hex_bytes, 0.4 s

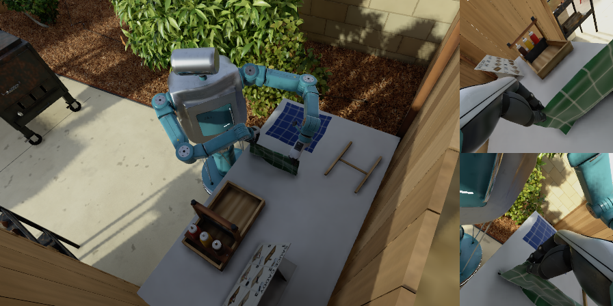R -42 1193 919, 0 100 0, 61 0 79, 0, tips 16 38 125, 25 48 125, 6 47 126. L 154 1194 765, 0 100 0, 61 0 79, 0, tips 15 -37 125, 21 -49 125, 5 -46 125. Base. Camera 1330, -12 81 58, 99 15 0

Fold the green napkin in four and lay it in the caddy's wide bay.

7F2541A34800800800FED800800800800800800800800800801540A30800800800FFF800800800800800800800800800800800800
